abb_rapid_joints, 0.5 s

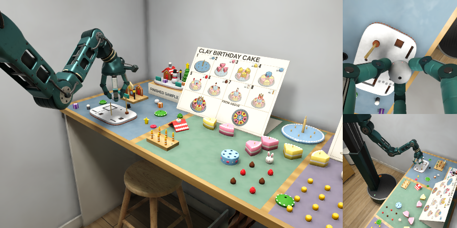R joints 3 30 96 -18 -90 -158, 570 -61 112, -1 -1 -100, -85 52 0, 30, tips 0 -23 152, 20 12 152, -20 12 152. Torso joints 644. Base. Camera -373 -561 498, 88 25 -41, 27 -96 0
MoveAbsJ [2.9,29.6,96.2,-18.3,-89.8,-157.5], vmax, fine, tool0;
g_MoveTo 30.2;
Set_thumb [0.0,-23.5,152.0];
Set_index [20.3,11.7,151.9];
Set_middle [-20.1,11.6,151.9];
Set_torso [643.9];
Set_base [0.0,0.0,0.0];

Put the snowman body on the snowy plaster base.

MoveAbsJ [-1.4,31.5,90.6,-18.2,-86.3,-156.0], vmax, fine, tool0;
g_MoveTo 15.2;
Set_thumb [0.0,-20.0,150.7];
Set_index [14.7,8.5,149.8];
Set_middle [-15.7,8.9,150.1];
